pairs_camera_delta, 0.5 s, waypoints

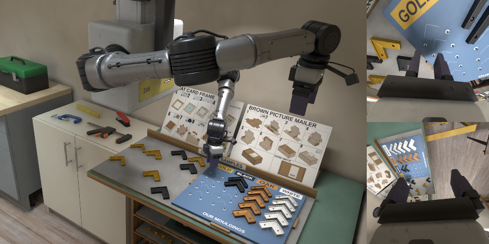R 315 -49 881, -7 90 43, -53 33 -78, 94. L 133 185 1531, -7 90 43, 23 43 -87, 32. Base. Camera 902, 7 -90 -43

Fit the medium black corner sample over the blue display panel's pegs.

R: position x=+0 y=+0 z=+0 | L: position x=-139 y=-64 z=+132 rotation rx=+0.1 ry=-0.1 rz=+0.1
